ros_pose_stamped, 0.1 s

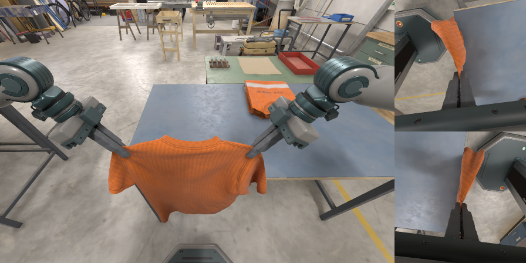R 403 -163 978, -1 44 -90, -100 -1 1, 3. L 403 217 979, 0 -44 -90, 100 0 0, 3. Base. Head 0 46. Camera 134 0 1347, 70 0 -72, 0 -100 0
right_pose: {position: {x: 0.4034, y: -0.1629, z: 0.9782}, orientation: {x: -0.690, y: 0.688, z: 0.163, w: 0.157}}
right_gripper: {position: 0.0027}
left_pose: {position: {x: 0.4035, y: 0.2174, z: 0.9793}, orientation: {x: 0.688, y: 0.689, z: -0.160, w: 0.160}}
left_gripper: {position: 0.0026}
base: {forward: 0.0000, left: 0.0000, turn_left: 0.000}
head: {pan: 0.000, tilt: 0.799}

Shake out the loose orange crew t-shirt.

right_pose: {position: {x: 0.4404, y: -0.1636, z: 0.9455}, orientation: {x: -0.692, y: 0.688, z: 0.154, w: 0.153}}
right_gripper: {position: 0.0033}
left_pose: {position: {x: 0.4405, y: 0.2185, z: 0.9475}, orientation: {x: 0.689, y: 0.690, z: -0.156, w: 0.157}}
left_gripper: {position: 0.0000}
base: {forward: 0.0001, left: -0.0001, turn_left: 0.000}
head: {pan: 0.000, tilt: 0.796}
